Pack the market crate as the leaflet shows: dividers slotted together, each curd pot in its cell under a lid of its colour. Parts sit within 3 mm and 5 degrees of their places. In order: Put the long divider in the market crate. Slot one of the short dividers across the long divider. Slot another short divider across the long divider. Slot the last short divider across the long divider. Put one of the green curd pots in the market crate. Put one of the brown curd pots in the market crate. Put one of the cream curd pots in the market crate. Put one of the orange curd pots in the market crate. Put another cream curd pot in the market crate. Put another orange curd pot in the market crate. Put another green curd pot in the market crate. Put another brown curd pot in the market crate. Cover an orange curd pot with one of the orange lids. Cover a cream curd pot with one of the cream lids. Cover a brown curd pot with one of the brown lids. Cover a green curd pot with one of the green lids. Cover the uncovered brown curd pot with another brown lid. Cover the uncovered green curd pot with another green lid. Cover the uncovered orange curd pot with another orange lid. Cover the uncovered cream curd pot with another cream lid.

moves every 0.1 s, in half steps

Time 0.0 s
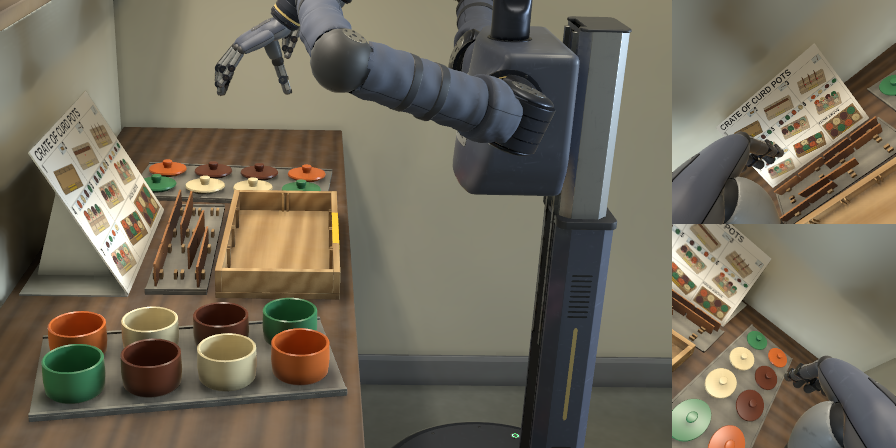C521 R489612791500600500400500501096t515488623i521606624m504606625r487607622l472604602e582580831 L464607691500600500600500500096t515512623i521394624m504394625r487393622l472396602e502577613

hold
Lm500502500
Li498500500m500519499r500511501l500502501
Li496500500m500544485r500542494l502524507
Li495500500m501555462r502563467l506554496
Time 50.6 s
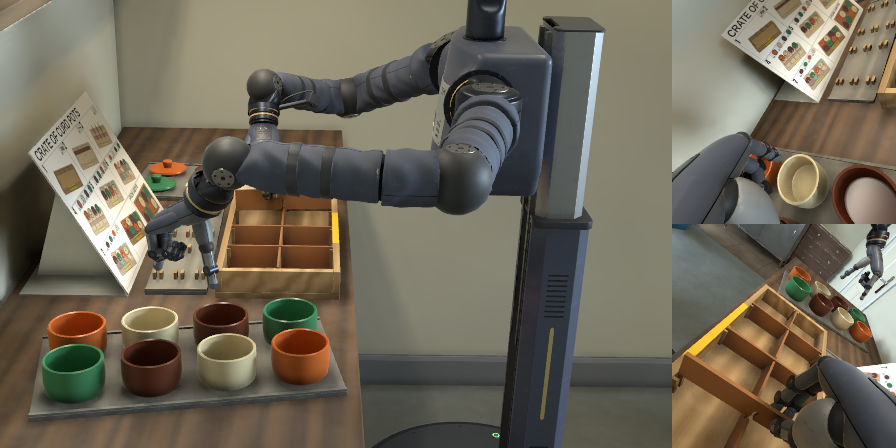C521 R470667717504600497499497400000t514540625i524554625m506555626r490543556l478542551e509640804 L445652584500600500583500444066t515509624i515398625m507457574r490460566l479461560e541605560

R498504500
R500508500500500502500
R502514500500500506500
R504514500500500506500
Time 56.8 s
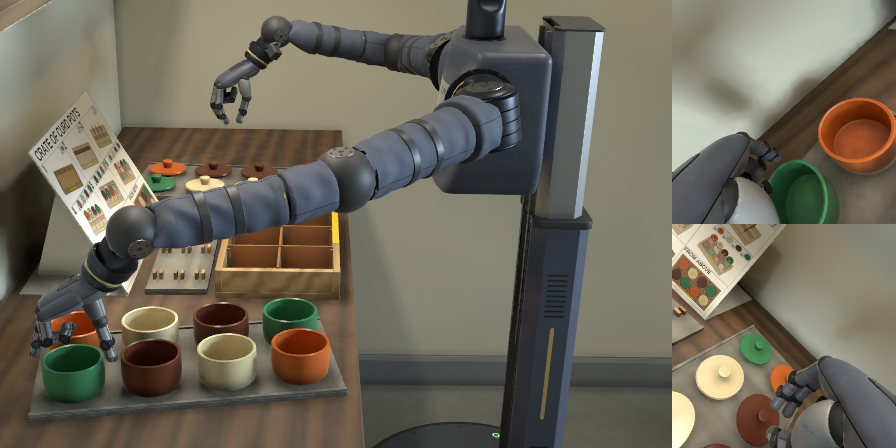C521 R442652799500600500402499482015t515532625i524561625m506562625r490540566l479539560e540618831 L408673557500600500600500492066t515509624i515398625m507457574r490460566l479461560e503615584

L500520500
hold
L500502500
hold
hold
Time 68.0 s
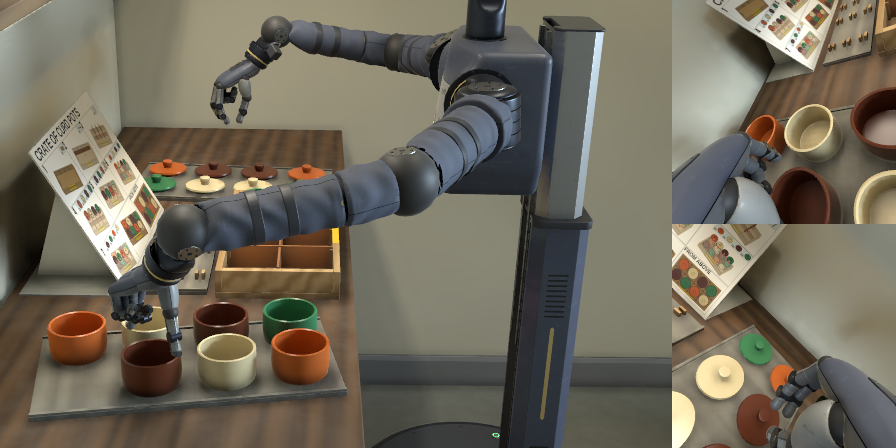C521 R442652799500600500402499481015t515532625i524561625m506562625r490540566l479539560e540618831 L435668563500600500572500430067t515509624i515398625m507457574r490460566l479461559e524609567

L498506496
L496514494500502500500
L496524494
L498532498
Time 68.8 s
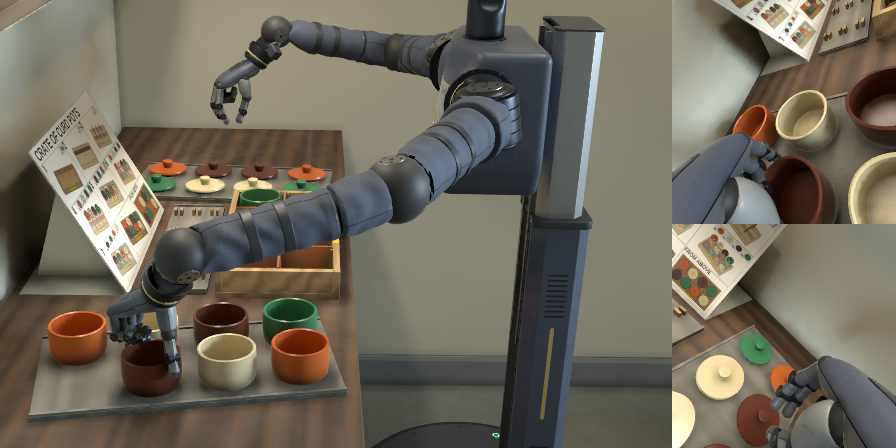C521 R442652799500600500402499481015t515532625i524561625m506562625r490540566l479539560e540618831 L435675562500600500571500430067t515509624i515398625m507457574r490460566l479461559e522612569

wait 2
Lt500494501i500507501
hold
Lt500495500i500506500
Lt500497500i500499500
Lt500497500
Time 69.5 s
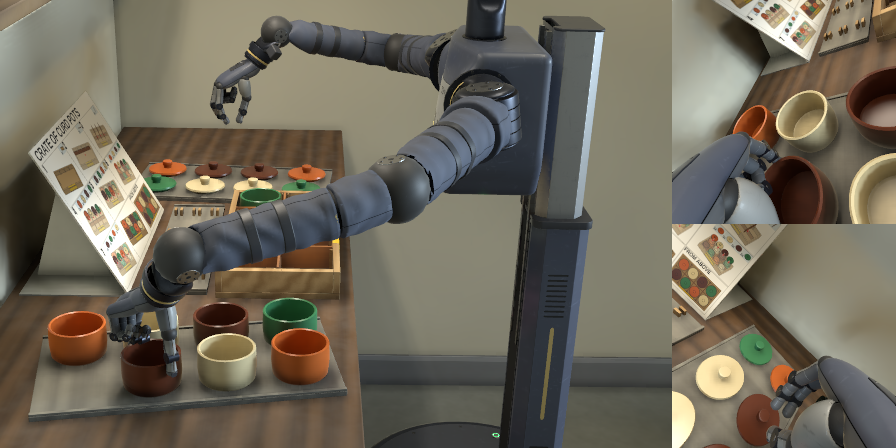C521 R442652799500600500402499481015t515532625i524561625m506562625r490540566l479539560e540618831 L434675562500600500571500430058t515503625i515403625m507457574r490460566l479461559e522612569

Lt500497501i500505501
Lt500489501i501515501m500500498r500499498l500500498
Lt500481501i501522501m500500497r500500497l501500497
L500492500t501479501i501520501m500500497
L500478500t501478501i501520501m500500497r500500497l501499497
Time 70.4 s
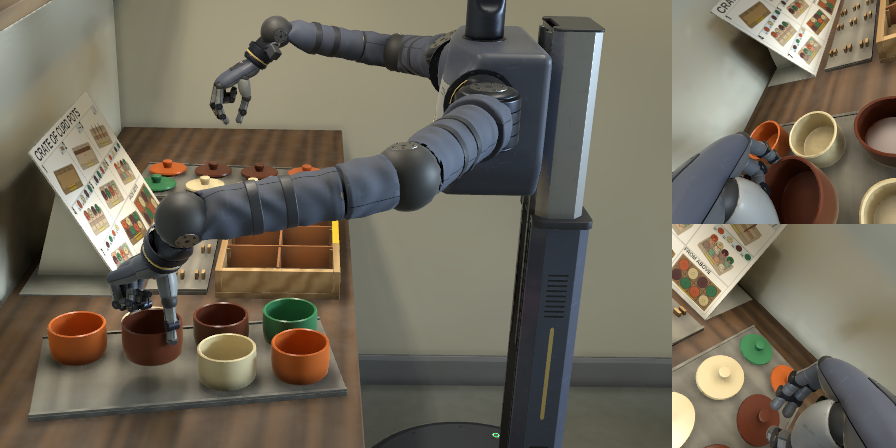C521 R442651799500600500402499481015t515532625i524561625m506562625r490540566l479539560e540618831 L435662566500600500571500430054t515501625i515407626m507457567r490460560l479460554e526606566

L519464591m500500497r500499497l500499498e539484482
L520486601e533492486
L522498605e525492491
L522500607m500499498r499499499l500499499
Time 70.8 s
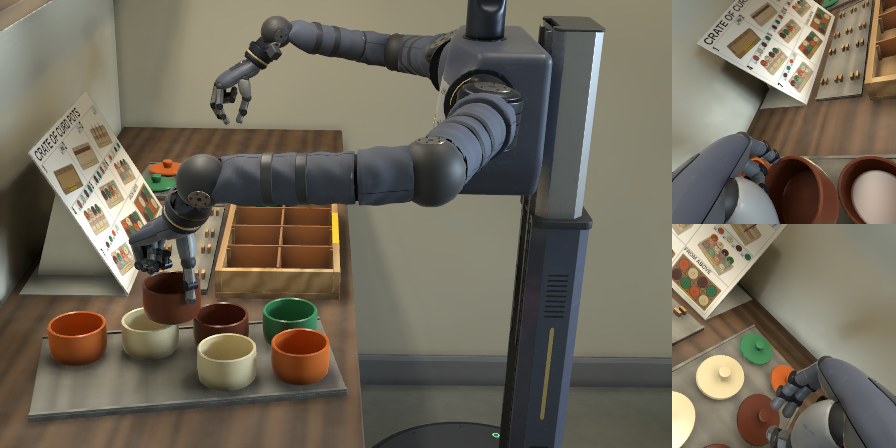C521 R442652799500600500402500481015t515532625i524561625m506562625r490540566l479539560e540618831 L440658587500600500571500430054t515501625i515407626m507457565r490459557l479459552e533603563

L522498607
L524498606
L524498606m500499499r500499499l500499499
L522498605
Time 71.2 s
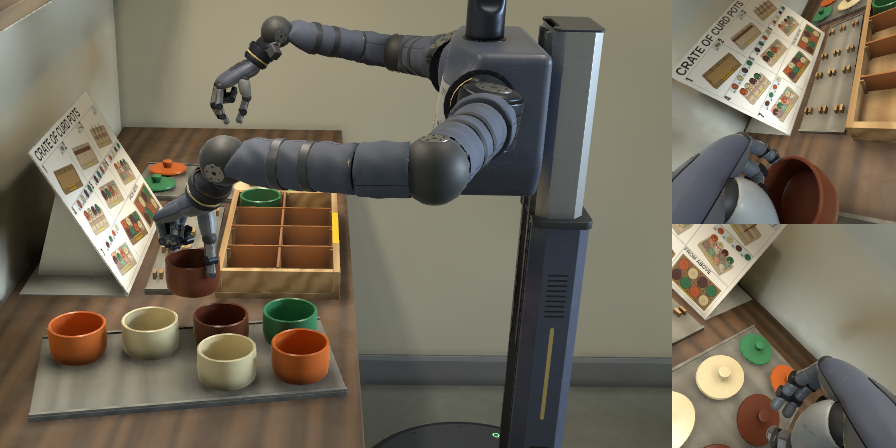C521 R442652799500600500402500481015t515532625i524561625m506562625r490540566l479539560e540618831 L445657610500600500571500430054t515501625i515407626m507455563r490458557l478458551e533603563

L522498607
L522498607e469486514
L522500605e463484518
L522498605e455488523
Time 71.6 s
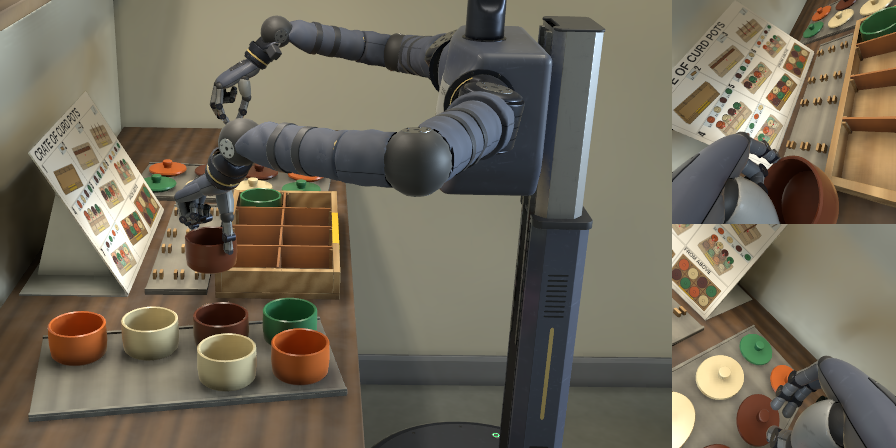C521 R442652799500600500402499481015t515532625i524561625m506562625r490540566l479539560e540618831 L449657634500600500571500430055t515501625i515407626m507455562r490458556l478458551e527600566

L524500606e450486529
L522500605e446488533
L522498605e439492543
L522496607e437488549
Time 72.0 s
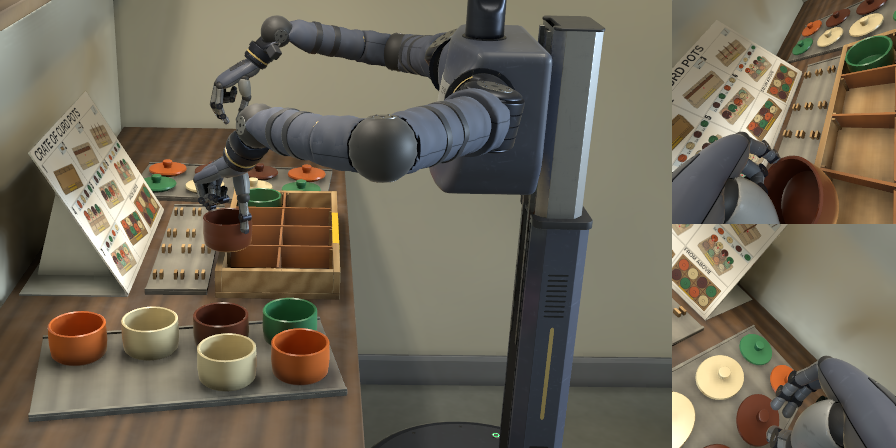C521 R442651799499600500402499481015t515532625i524561625m506562625r490540566l479539560e540618831 L454657657500600500571500430055t515501625i515407626m507455562r490458556l478458551e515598573

L524500606e435492556
L522498605e434494562
L522500605e436490568
L522500605
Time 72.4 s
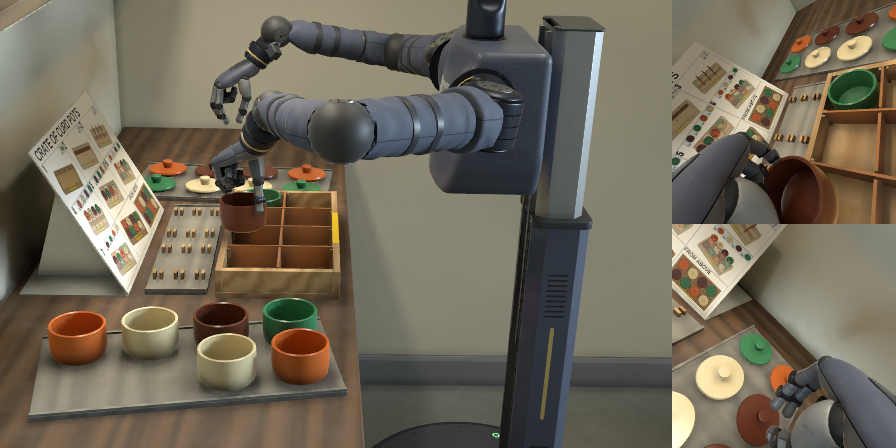C521 R442652799500600500402500481015t515532625i524561625m506562625r490540566l479539560e540618831 L459658680500600500571500430055t515501625i515407626m507455562r490458556l478458551e500596587

L522498603
L522502599
L518508579t502479501i500520501r500499500
L511512551
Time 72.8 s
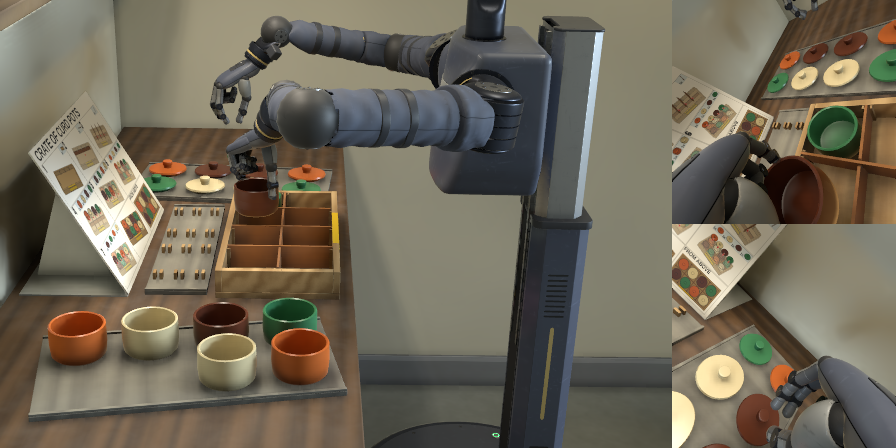C521 R442652799500600500402499482015t515532625i524561625m506562625r490540566l479539560e540618831 L463659701500600500571499430055t515501625i515407626m507455562r490457556l478458551e489597604

L505510524
hold
hold
hold
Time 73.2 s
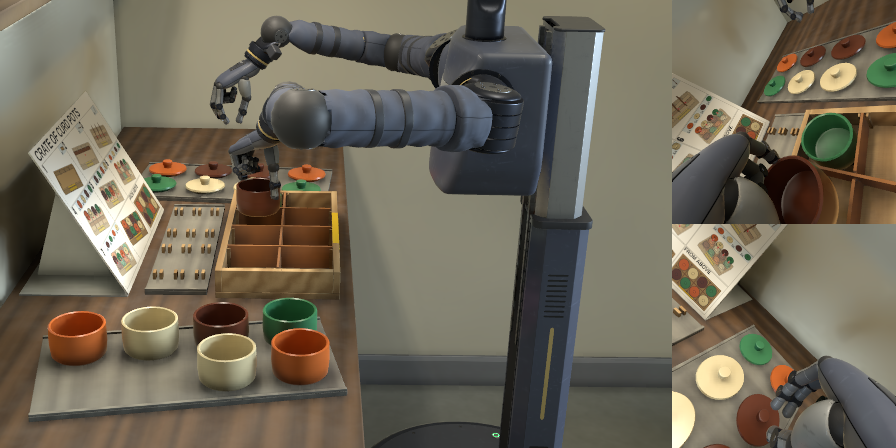C521 R442652799500600500402499481015t515532625i524561625m506562625r490540566l479539560e540618831 L464660704500600500571500430055t516500625i514406626m507455562r490457556l478458551e488598607

L502500500
L500504500
L500514498e500502500
L498528498t500480500e498510504
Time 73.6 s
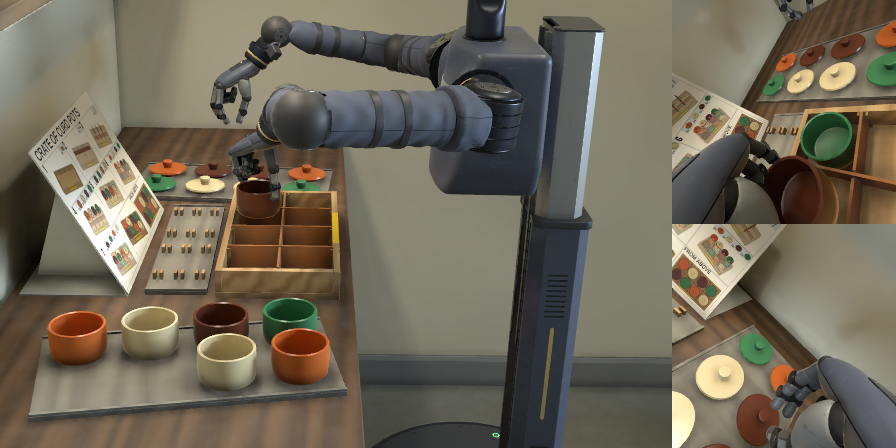C521 R442652799500600500402499481015t515532625i524561625m506562625r490540566l479539560e540618831 L464662704500600500571500430055t516500625i514406626m507455562r490457556l478458551e488598607

L498542500e496522508
L500548500
L500544500
L500532500
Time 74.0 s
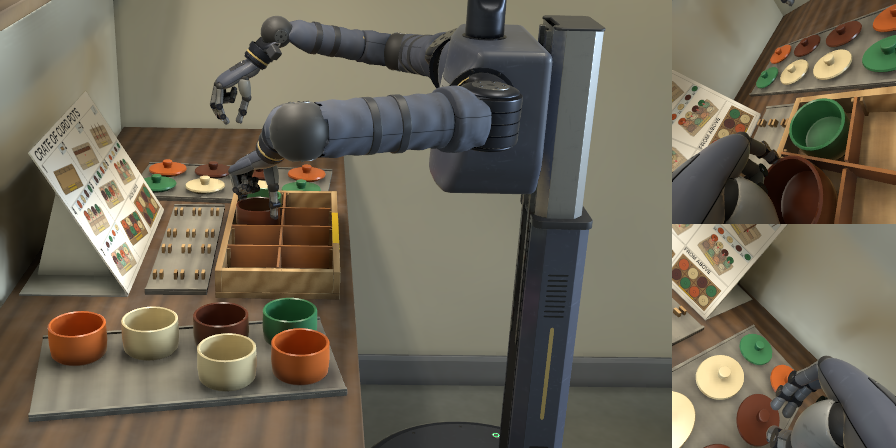C521 R442652799500600500402499481015t515532625i524561625m506562625r490540566l479539560e540618831 L463671704500600500571500430055t516500625i514407626m507455562r490457556l478458551e487604608

L502522500
L502512500
hold
hold
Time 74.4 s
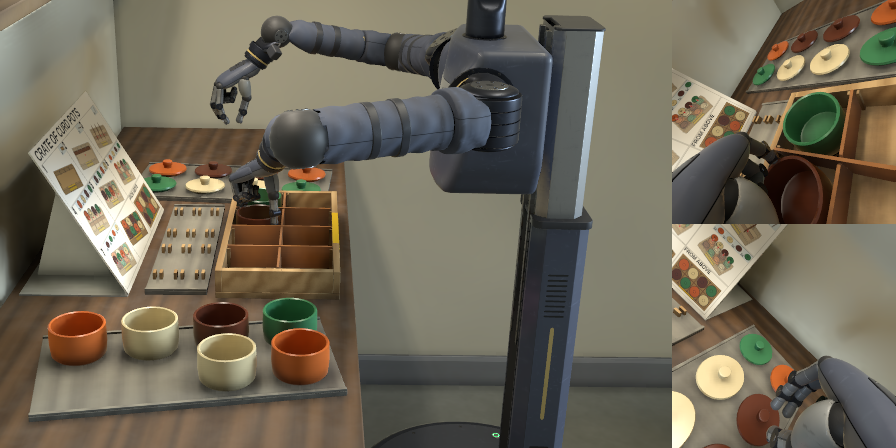C521 R442652799500600500402499481015t515532625i524561625m506562625r490540566l479539560e540618831 L464674704500600500571500430057t516502625i514404626m507455562r490457556l478458551e487606608

hold
Lt500490501i501510501
Lt500499500i500500501
Lt500501500i500499500
Lt500503500i500498500
Lt500504500i500497500
Lt500505500i500495500m500501503r500501502l500501501
Lm500501506r500500504l501503503
L500500500i501498500r500501504l501502506
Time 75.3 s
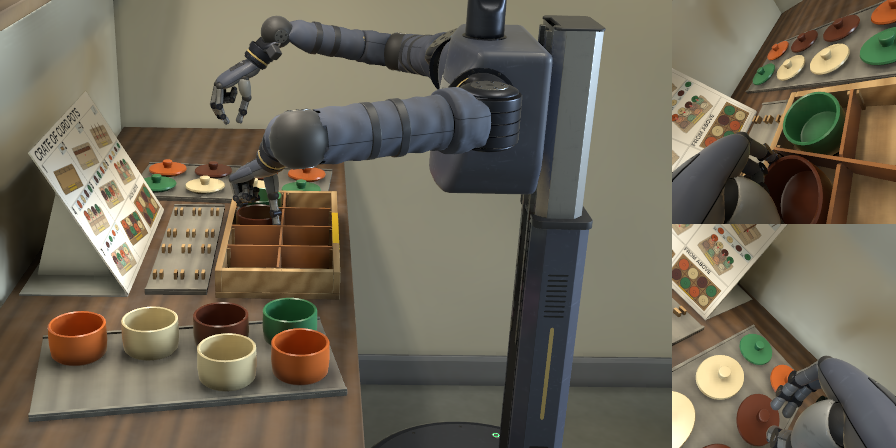C521 R442652799500600500402499481015t515532625i524561625m506562625r490540566l479539560e540618831 L464674704500600500571500430065t516508624i514400625m507456567r490457559l478460553e487606608

L500492500m500500506r500503504l501502505
L500478500m500500506r500502504l500500502
L495466484t499501500r500501504l500500502
L488462457i500499500r500499503l500500502
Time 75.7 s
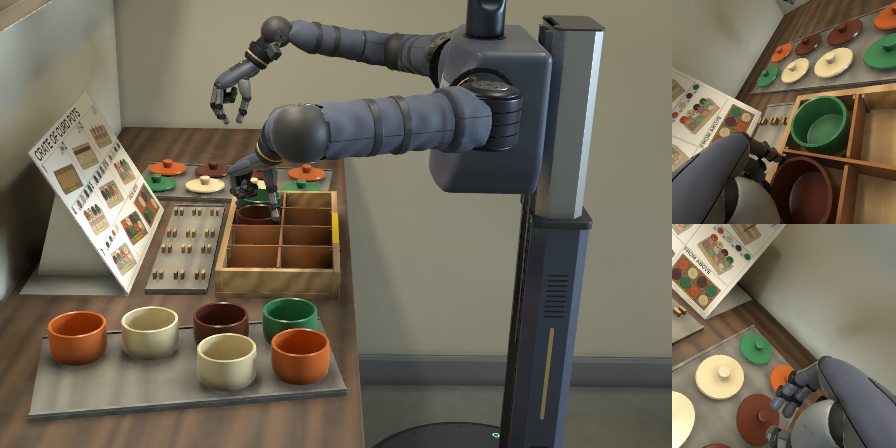C521 R442652799500600500402499481015t515532625i524561625m506562625r490540566l479539560e540618831 L463669702500600500571500430066t515509624i515399625m507456573r490460564l478461557e488604607

L480466431m500500501r500500502e531470442
L473480408r500500502l500500502e544476424
L472490396e555488417
L470496392e559494421
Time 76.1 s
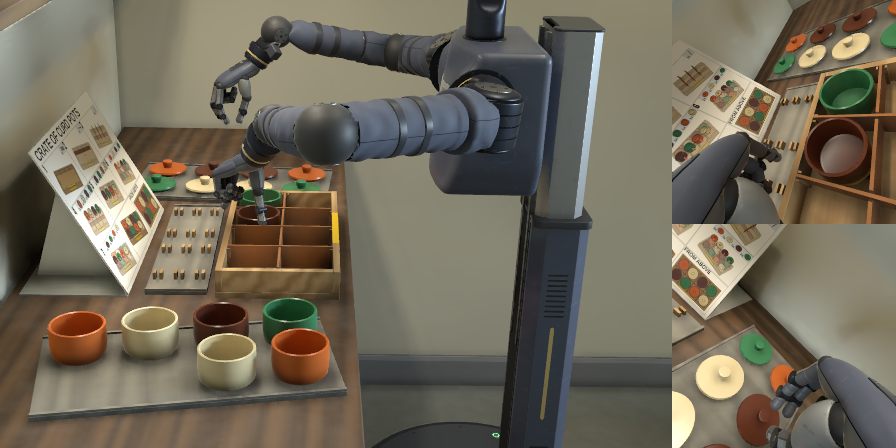C521 R442652799500600500402499481015t515532625i524561625m506562625r490540566l479539560e540618831 L457665682500600500571500430067t515509624i515398625m507456574r490459566l478461559e497599591

L468498392l501500500e558494433
L468498392
L470500394
L468500394
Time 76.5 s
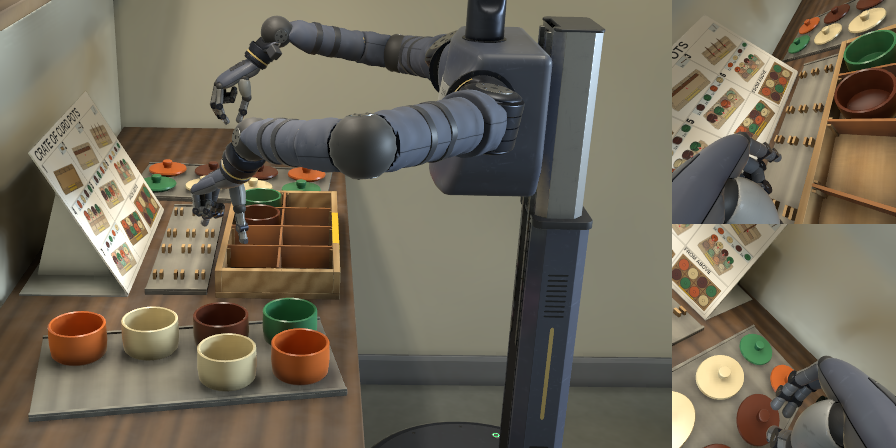C521 R442652799500600500402499481015t515532625i524561625m506562625r490540566l479539560e540619831 L450665658500600500571500430067t515509624i515398625m507456574r490459566l479461559e510599577

L468500392
L468500392e544504468
L468500394
L470500394
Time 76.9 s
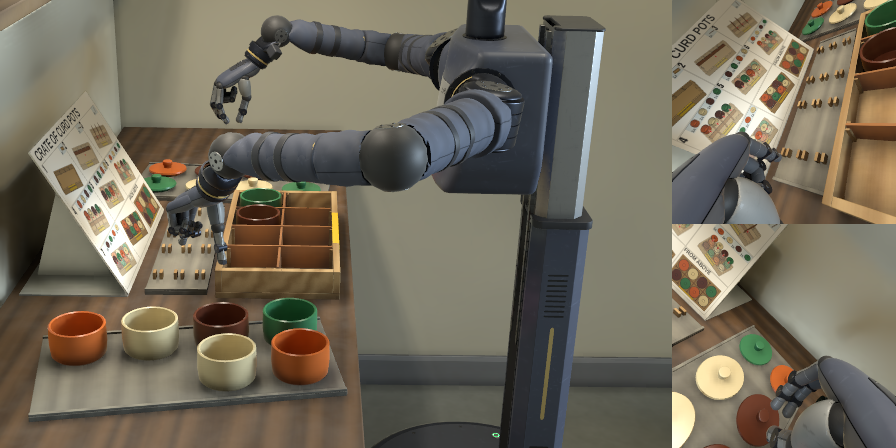C521 R442651799499600500402499481015t515532625i524561625m506562625r490540566l479539560e540618831 L443665635500600500571500430067t515509624i515398625m507456574r490459566l479461559e520601570

L470502394
L468500394
L468500394
L468500392e508506498
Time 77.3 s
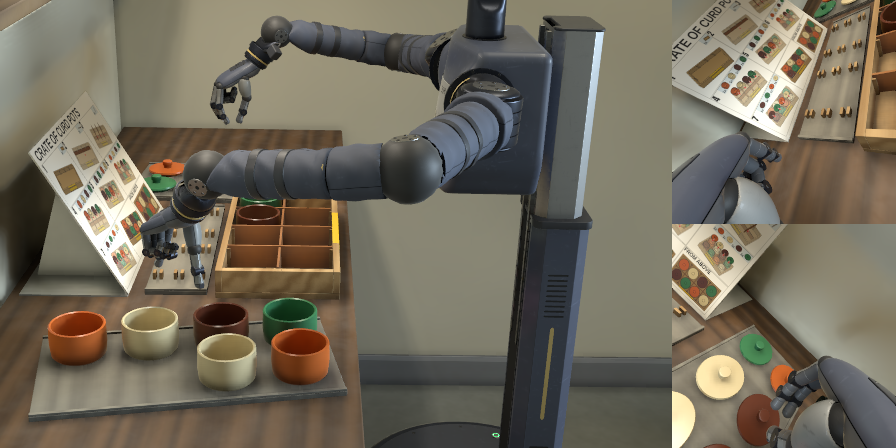C521 R442652799500600500402499481015t515532625i524561625m506562625r490540566l479539560e540618831 L436665611500600501571500430067t515509624i515398625m507456574r490459566l479461559e525604567

L470504394e500504500
L470504400e492504506
L477508419
L485512447
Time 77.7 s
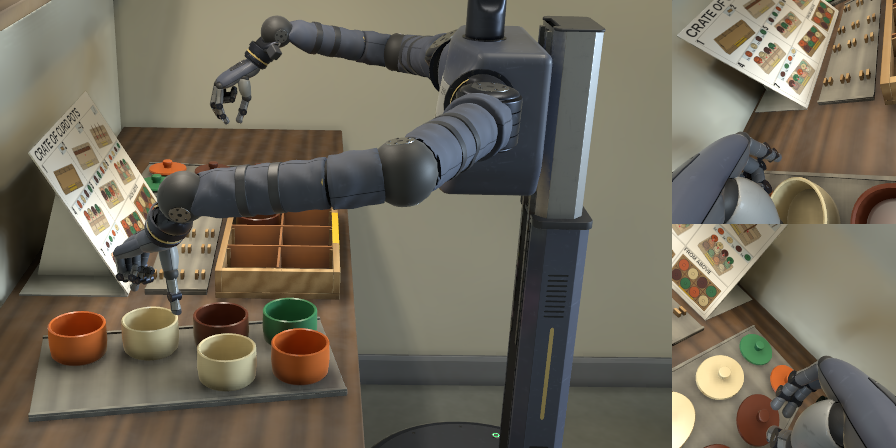C521 R442651799499600500402499481015t515532625i524561625m506562625r490540566l479539560e540618831 L431667592500600501571500430067t515509624i515398625m507456574r490459566l479461559e524605567

L491510473
L497504490
hold
hold
L500506498
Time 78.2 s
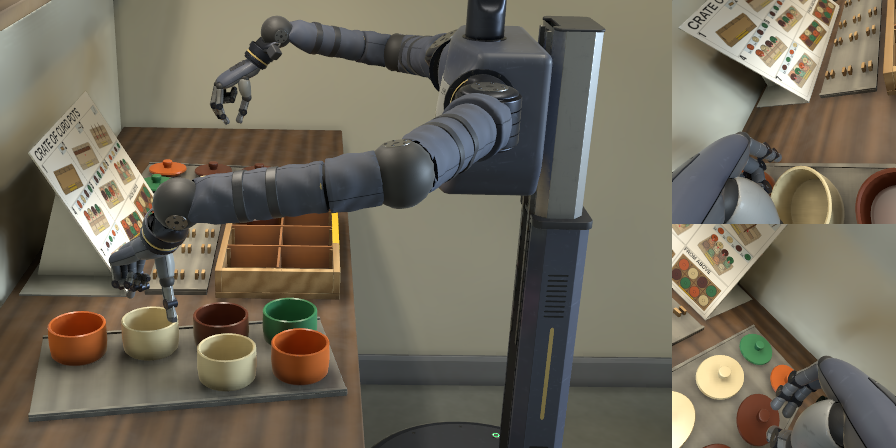C521 R442652799500600500402499481015t515532625i524561625m506562625r490540566l479539560e540618831 L430668589500600500571500430067t515509624i515398625m507456574r490459566l479461559e523606568

L498516496498498500500
L498526496
L500530498
L500528500
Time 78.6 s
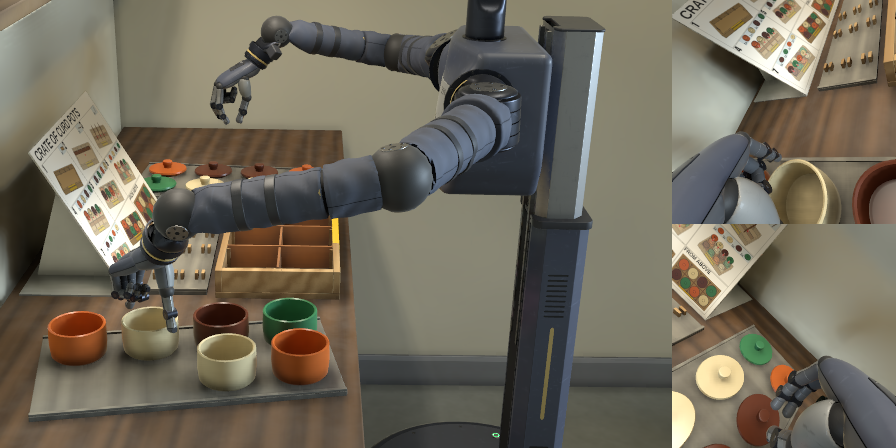C521 R442652799500600500402499481015t515532625i524561625m506562625r490540566l479539560e540618831 L430673589500600499572499430067t515509624i515398625m507456574r490459566l479461559e522608568

L500518500
L500510500
hold
hold
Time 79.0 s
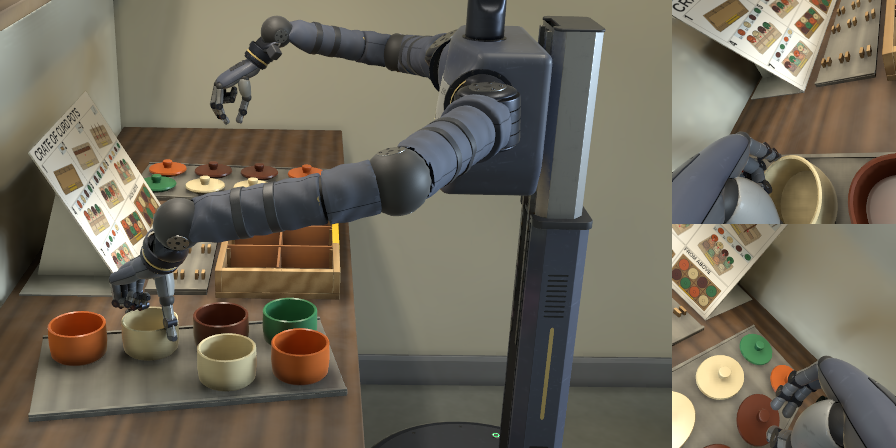C521 R442652799500600500402499481015t515532625i524561625m506562625r490540566l479539560e540618831 L430675589500600499572499430067t515509624i515398625m507456574r490459566l479461559e522609569

hold
Lt500494500i500505500
Li500505500
Lt500495500i500502500
Lt500499500i500496499
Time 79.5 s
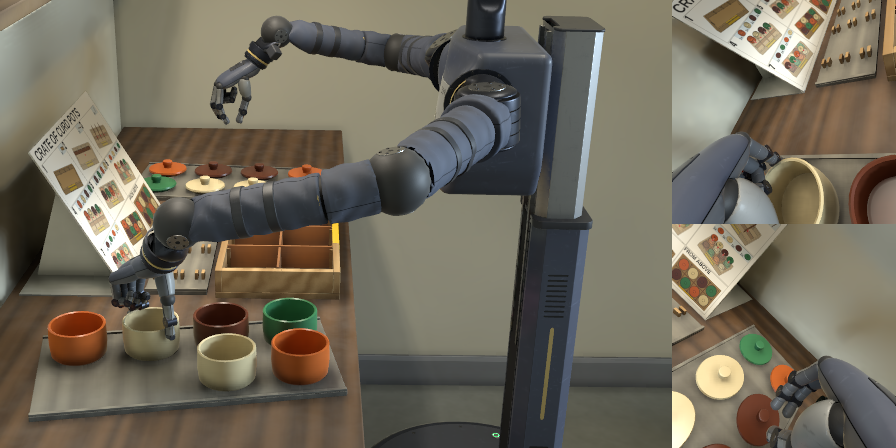C521 R442652799500600500402499481015t515532625i524561625m506562625r490540566l479539560e540618831 L430675589500600499572500430060t515505624i515403626m507456574r490459566l479461559e522609569

Lt500490502i500503501m500500499r500500499l500500499
Lt500482502i500512502m500500497r500500497l500500497
Lt501478502i501519503
Lm500500497r500500497
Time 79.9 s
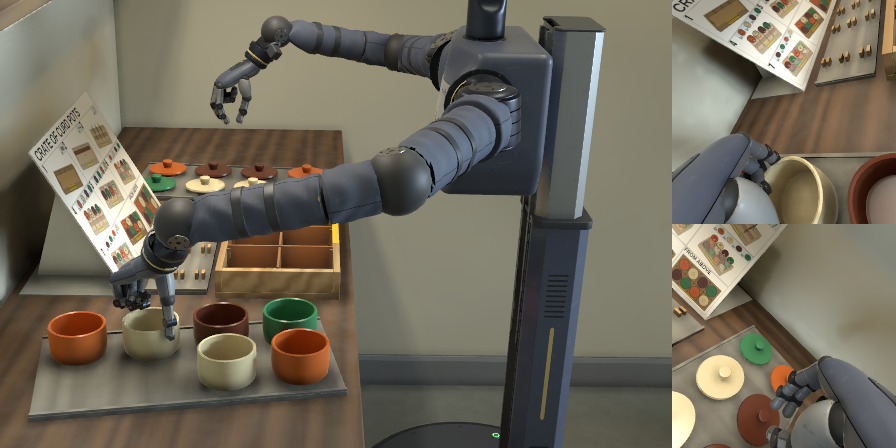C521 R442651799499600500402499481015t515532625i524561625m506562625r490540566l479539560e540618831 L430675588500600499572499430056t515501625i515404627m507456571r490460563l479461557e522609569

L500494502i501518502m500500497r500500497l501499498
L502482502t500479501i500517502m500500497l501499498
L505460510m500500497r500500497l501499498
L511436527m500500497r500500497l500500498
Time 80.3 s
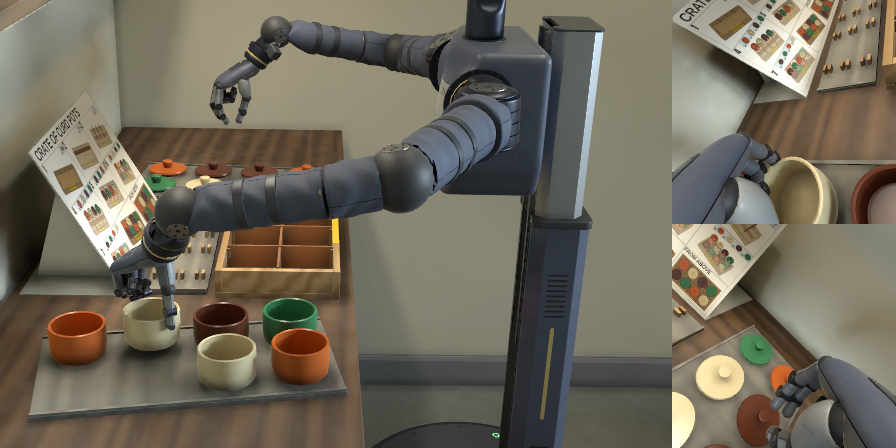C521 R442652799500600500402500481015t515532625i524561625m506562625r490540566l479539560e540618831 L430670590500600499572499430056t514501625i515405627m507456567r490459560l479460554e523608568

L519434551
L528448574t502479501m500500497r500499497l500500498e521472491
L533470588
L535486594
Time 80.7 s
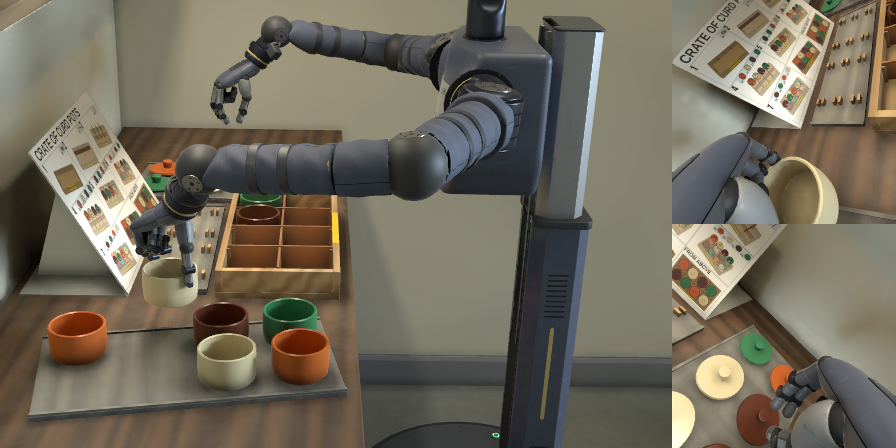C521 R442652799500600500402499481015t515532625i524561625m506562625r490540566l479539560e540618831 L436660607500600499572499430056t515501625i515405627m507456564r491459557l479460552e527602566

L537496596502500500500m500499498r499499499l500499499
L537498596
L539498596e488488507
L539498598e483484509
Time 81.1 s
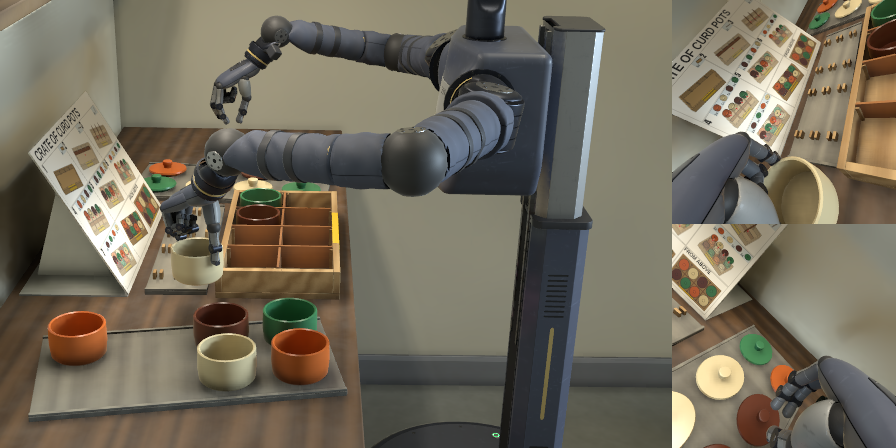C521 R442651799500600500402500481015t515532625i524561625m506562625r490540566l479539560e540618831 L445660628500600499572500430056t515501625i515405627m507455562r490458557l478459551e527601566

L537498598e477486513
L537500596
L537500596
L537500596
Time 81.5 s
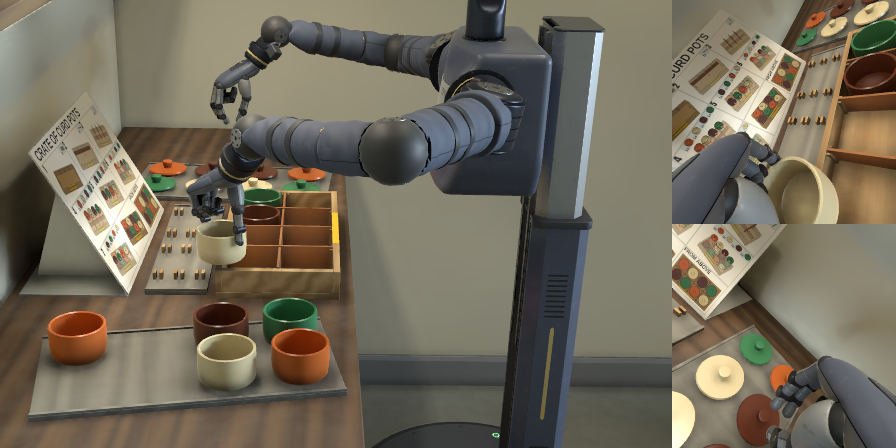C521 R442652799500600500402500481015t515532625i524561625m506562625r490540566l479539560e540618831 L452660649500600500572500430056t515501625i515405627m507455562r490458557l478459551e520599570

L537500596
L537498596e450488537
L535498594e445486547
L533498588
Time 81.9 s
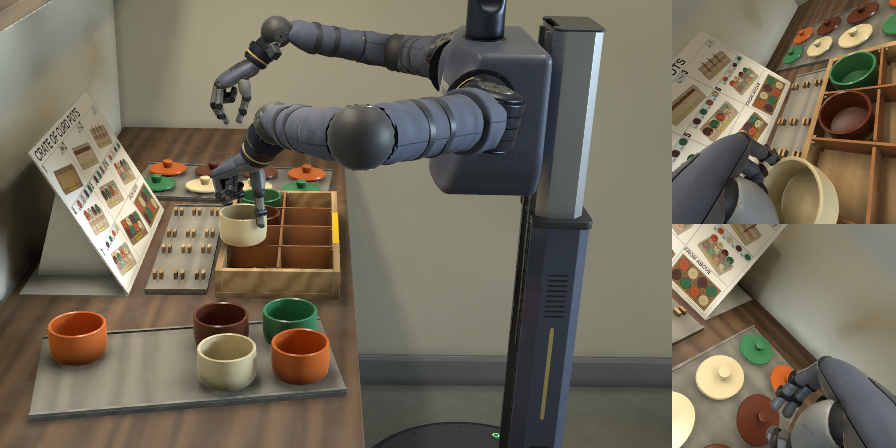C521 R442652799500600500402500481015t515532625i524561625m506562625r490540566l479539560e540618831 L460660670500600499572500430056t515501625i515405627m507455562r490458557l478459551e509596578

L528500572
L519498549
L511498527
hold
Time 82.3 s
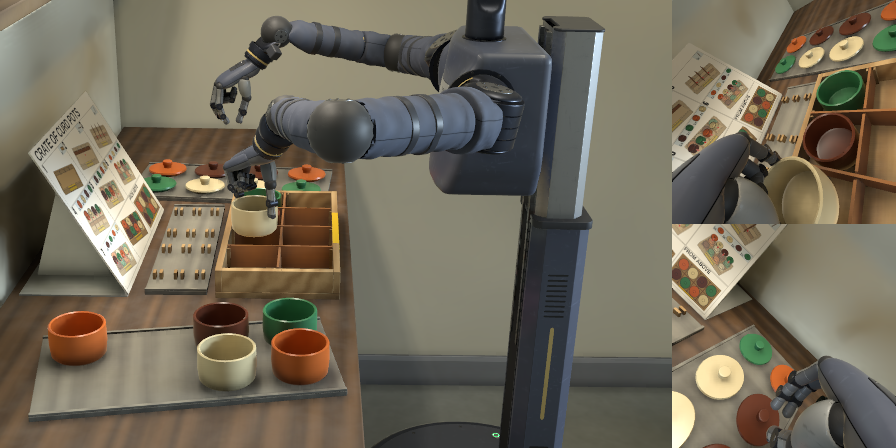C521 R442652799500600500402499481015t515532625i524561625m506562625r490540566l479539560e540618831 L464660679500600500572500430056t515501625i515405627m507455562r490458557l478459551e502596585

hold
hold
L500510500
L500522500
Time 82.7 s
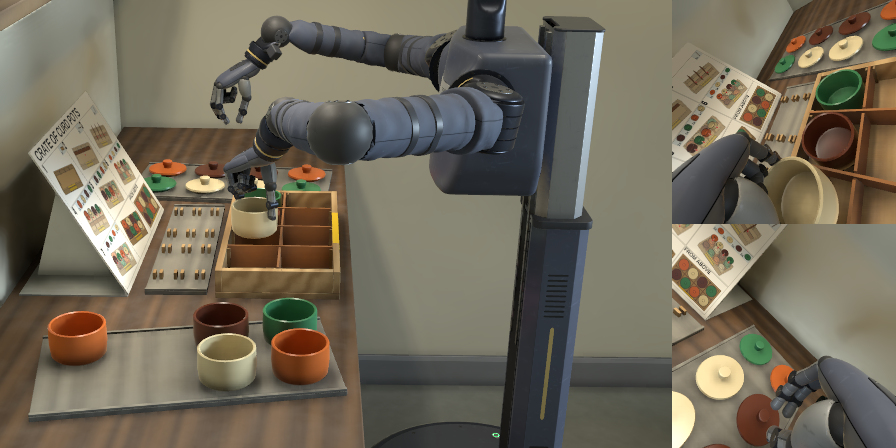C521 R442652799500600500402499481015t515532625i524561625m506562625r490540566l479539560e540618831 L464662679500600500572500430056t515501625i515405627m507455562r490458557l478459551e502597585

L500538500t500479501i501516502r500499499
L500546500
L500546500e494520506
L500538500
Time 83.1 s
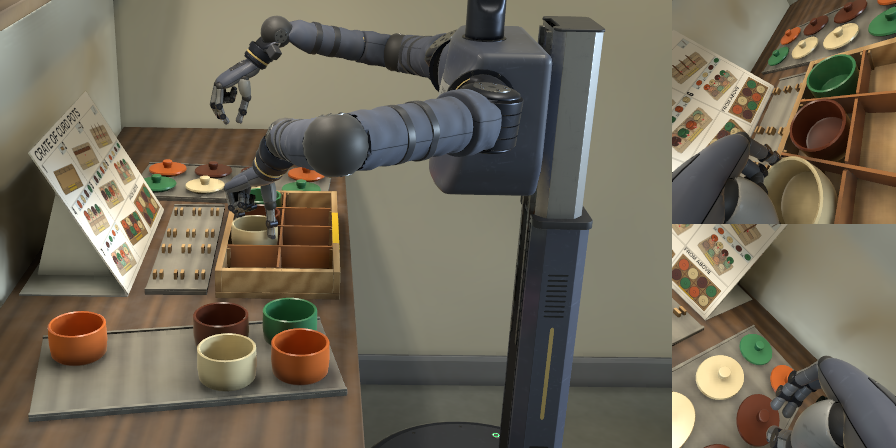C521 R442651799500600500402499481015t515532625i524561625m506562625r490540566l479539560e540618831 L463671679500600500572500430056t515501625i516405627m507455562r490457556l478459551e500602586

L500526500
L500516500
L500506500
hold
hold
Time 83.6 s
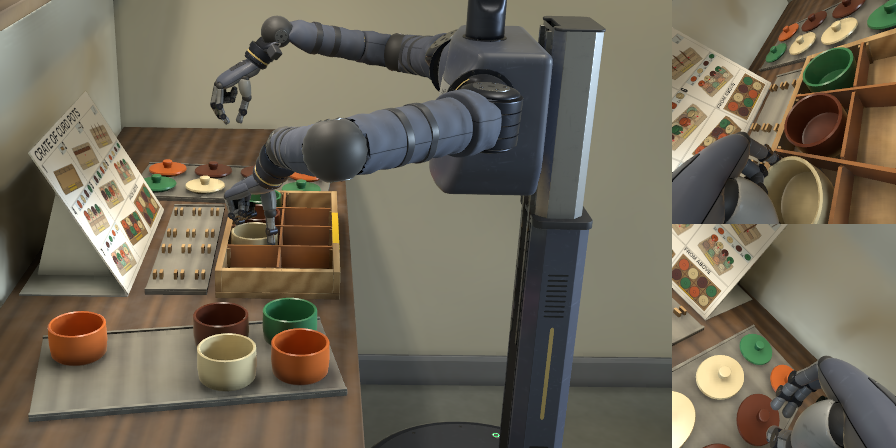C521 R442652799500600500402499481015t515532625i524561625m506562625r490540566l479539560e540618831 L464674679500600500572500430056t514501625i516405627m507455562r490457556l478459551e500604587

Lt501485501i500512502
Lt501495501i500504501
Lt500501500i501500500
Lt500502500i500499500
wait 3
L500486498
L496472494
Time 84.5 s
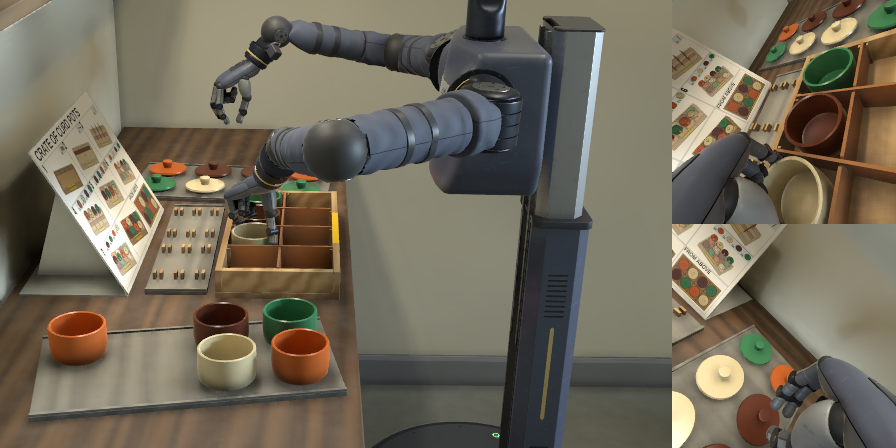C521 R442652799500600500402499481015t515532625i524561625m506562625r490540566l479539560e540618831 L464673679500600500572500430060t514504625i516402626m507455562r490457556l478459551e500604587

L478470465500494500500
L458480434500488500500t500502500i500501500m500500501r500500501l500500501
L445490413500486500500t501504500i500499500m500501505r500500503
L441498405500486500500i500496499m500502507r500501503l500502505e542490460
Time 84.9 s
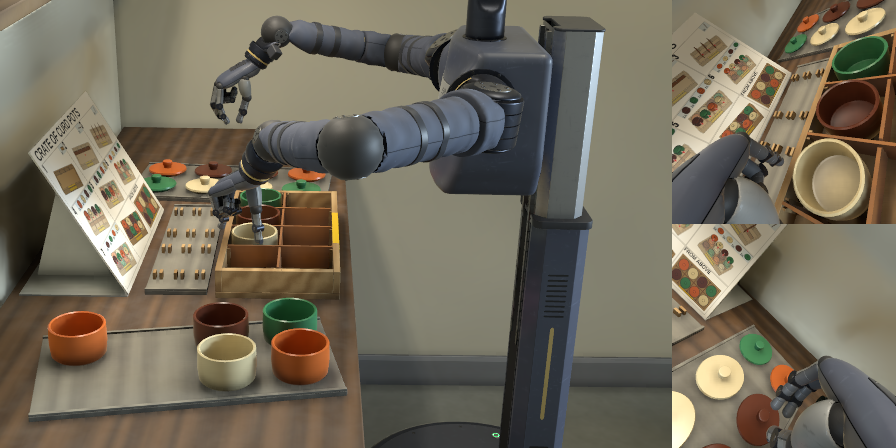C521 R442652799499600500402499481015t515532625i524561625m506562625r490540566l479539560e540618831 L456669667500600500577500436061t514506625i516405627m507455564r490458557l478459552e507601580

L439500402500486500500t501502499m500502508r500502507l500501503e536492470
L439496404500486500500t500501500i499495499m500500506r500501504l501503504e531494476
L441498405500484500500m500500505r500500504l501502503
L439498404500484502500t500501500r500500502l501501503
